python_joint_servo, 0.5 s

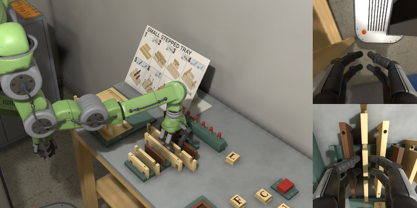R joints 1 9 57 29 140 118 -56, 582 -206 855, 0 0 -100, -97 -26 0, 21, tips 18 -18 146, 18 18 146, -18 18 147, -18 -19 147. L joints -4 -45 2 107 159 76 162, 135 194 631, 0 0 -100, -100 0 0, 9, tips 18 13 147, 18 -12 146, -18 -12 147, -18 13 146. Torso joints 727. Base. Camera 27 -1282 1980, 33 72 -61, 91 -41 0
right.servo_j([0.018, 0.156, 1.001, 0.515, 2.449, 2.060, -0.977])
right.gripper.move(0.021)
right.move_thumb(0.018, -0.018, 0.146)
right.move_index(0.018, 0.018, 0.146)
right.move_middle(-0.018, 0.018, 0.147)
right.move_ring(-0.018, -0.019, 0.147)
left.servo_j([-0.062, -0.782, 0.036, 1.872, 2.768, 1.328, 2.834])
left.gripper.move(0.009)
left.move_thumb(0.018, 0.013, 0.147)
left.move_index(0.018, -0.012, 0.146)
left.move_middle(-0.018, -0.012, 0.147)
left.move_ring(-0.018, 0.013, 0.146)
torso.move(0.727)
base.move(0.000, 0.000, 0.000)

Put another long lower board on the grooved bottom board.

right.servo_j([0.018, 0.155, 1.002, 0.516, 2.449, 2.060, -0.977])
right.gripper.move(0.011)
right.move_thumb(0.018, -0.014, 0.146)
right.move_index(0.018, 0.013, 0.146)
right.move_middle(-0.018, 0.011, 0.147)
right.move_ring(-0.018, -0.012, 0.147)
left.gripper.move(0.010)
left.move_index(0.018, -0.013, 0.146)
left.move_middle(-0.018, -0.013, 0.147)
left.move_ring(-0.018, 0.012, 0.147)
